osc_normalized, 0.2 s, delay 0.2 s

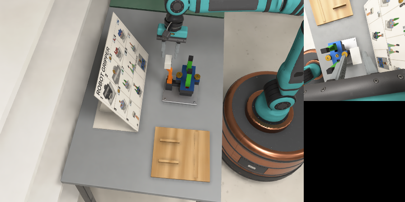R 657 -111 1059, 15 27 -95, 90 -44 2, 39. Camera 1012 660 2082, -18 -49 -85, -95 32 2

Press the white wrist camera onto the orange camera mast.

[-0.142, 0.075, 0.099, -0.150, 0.080, 0.000, -0.48]
